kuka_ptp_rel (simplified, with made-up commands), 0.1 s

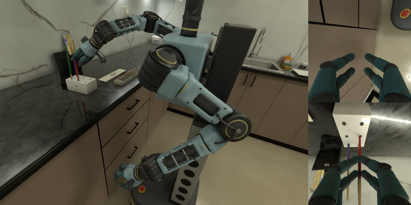R joints 108 11 -100 95 62 -68 -5, 557 74 1026, 70 17 -70, -18 98 6, 0, tips 19 -7 131, 19 6 131, -19 10 130, -19 -10 130. L joints -66 -14 20 118 66 -26 -72, 166 299 628, 64 -1 -77, -77 0 -64, 20, tips 19 18 131, 19 -18 131, -19 -18 131, -19 18 131. Torso joints 647. Base. Camera -65 611 1283, 29 -79 -53, -91 -40 9

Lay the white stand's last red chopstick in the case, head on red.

R: PTP_REL {A1 0.93, A2 1.47, A3 1.97, A4 0.37, A5 2.84, A6 -2.11, A7 0.18}
L: GRIP(20.5)
